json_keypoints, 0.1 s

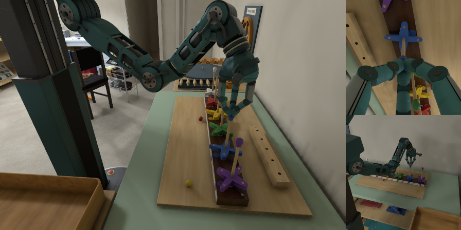R 589 -212 216, 1 0 -100, -74 68 0, 0, tips 0 -7 153, 7 4 154, -8 4 153. Base. Camera 476 -694 476, -10 85 -51, 99 11 -1
{"arm": {"points": [588.8, -212.5, 336.4, 596.8, -219.0, 216.5, 582.1, -205.5, 216.4], "thumb": [0.0, -6.9, 153.5], "index": [6.6, 3.8, 153.9], "middle": [-7.6, 4.4, 152.8]}, "base": [0.0, 0.0, 0.000]}

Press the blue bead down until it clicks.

{"arm": {"points": [589.0, -212.6, 330.4, 597.0, -219.2, 210.4, 581.9, -205.4, 210.4], "thumb": [0.0, 1.1, 149.5], "index": [-4.4, -2.2, 147.9], "middle": [0.4, -0.6, 147.8]}}
